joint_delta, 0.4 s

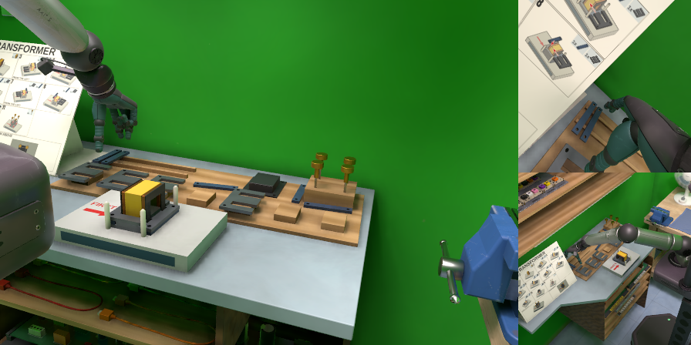R joints -46 68 -38 72 59 18 -22, 680 269 73, 0 -2 -100, 99 16 0, 96, tips 15 -13 123, 24 106 124, 6 106 125, -10 40 66, -21 39 59. Torso joints 822. Base. Camera -103 -341 361, 89 29 -34, 33 -94 6

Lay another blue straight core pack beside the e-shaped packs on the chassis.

R514546497435497509535500i500500500m500500500r500500500l500500500 B500500500
